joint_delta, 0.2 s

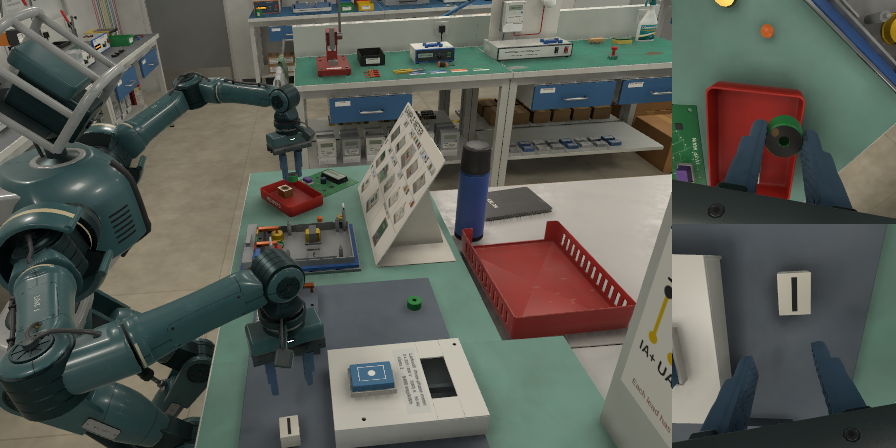R joints 106 77 -100 98 -85 95 -77, 423 -433 84, 0 1 -100, -99 -15 0, 46. L joints 115 47 -109 89 107 -90 -30, 500 263 127, 0 -1 -100, -94 -35 1, 29. Torso joints 267. Base. Camera 420 -1019 710, 13 85 -51, 98 -18 -5

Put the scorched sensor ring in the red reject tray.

R490529501473483497523500 L476524491463472512494471 B500500500
